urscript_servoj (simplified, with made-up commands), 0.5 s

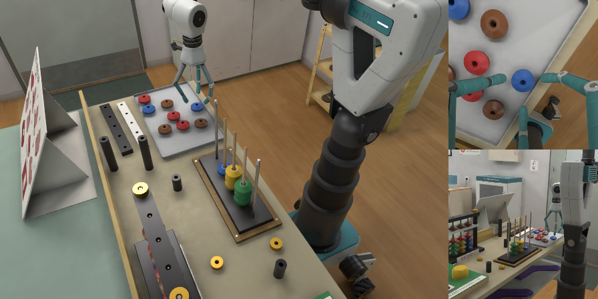R joints 73 100 -94 120 -99 69 22, 292 -436 59, 0 1 -100, -100 0 0, 62, tips 0 -37 199, 33 19 200, -32 19 199. Torso joints 359. Base. Camera 607 465 765, -30 -63 -71, -91 42 0
servoj([1.2748, 1.7407, -1.6415, 2.0948, -1.7287, 1.2003, 0.3824])
rq_move(164)
set_thumb([0.000, -0.037, 0.199])
set_index([0.033, 0.019, 0.200])
set_middle([-0.032, 0.019, 0.199])
set_torso([0.359])
set_base([0.000, 0.000, 0.0000])

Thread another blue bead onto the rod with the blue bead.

servoj([1.2243, 1.6901, -1.6881, 2.0580, -1.7902, 1.1149, 0.4195])
rq_move(185)
set_thumb([0.000, -0.030, 0.199])
set_index([0.026, 0.014, 0.200])
set_middle([-0.026, 0.014, 0.199])
set_base([0.000, 0.000, 0.0003])
